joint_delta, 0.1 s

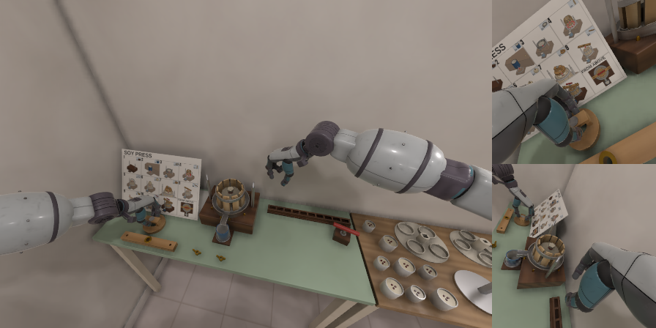R joints 88 46 -80 107 73 -55 10, 686 -63 263, 0 0 -100, 62 78 0, 20, tips 22 30 153, 23 86 155, 9 54 92. L joints 85 80 -107 105 40 -26 52, 587 490 52, 2 0 -100, -99 11 -2, 27, tips 22 -34 153, 33 -81 154, 9 -82 154. Torso joints 536. Base. Head 6 38. Camera 155 9 746, 78 8 -62, 11 -99 0

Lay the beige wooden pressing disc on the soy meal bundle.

R500500500500500500500501t500499500i500500500m500500499 L500500500500500500500497t500496499i500502500m500503500 B500500500
